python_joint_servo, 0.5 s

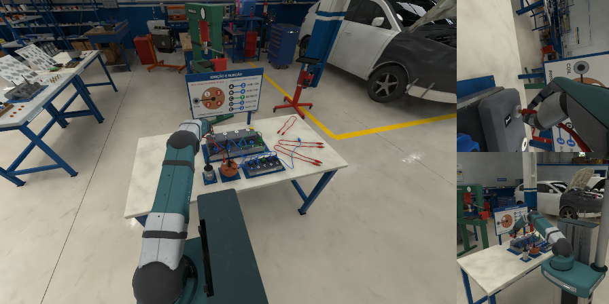R joints 105 63 59 7 -47, -160 -772 948, -52 -24 -82, 35 -93 6, 3, tips 14 34 124, 16 58 125, 6 45 63. Torso joints 673. Base. Head -103 45. Camera -78 94 1628, -16 -69 -71, -98 22 0
arm.servo_j([1.831, 1.105, 1.021, 0.115, -0.816])
arm.gripper.move(0.003)
arm.move_thumb(0.014, 0.034, 0.124)
arm.move_index(0.016, 0.058, 0.125)
arm.move_middle(0.006, 0.045, 0.063)
torso.move(0.673)
base.move(0.000, 0.000, 0.000)
head.move(-1.793, 0.788)

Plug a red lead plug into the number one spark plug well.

arm.servo_j([1.829, 1.136, 0.952, 0.194, -0.834])
arm.gripper.move(0.000)
arm.move_thumb(0.017, 0.059, 0.114)
arm.move_index(0.020, 0.035, 0.115)
arm.move_middle(0.006, 0.044, 0.063)
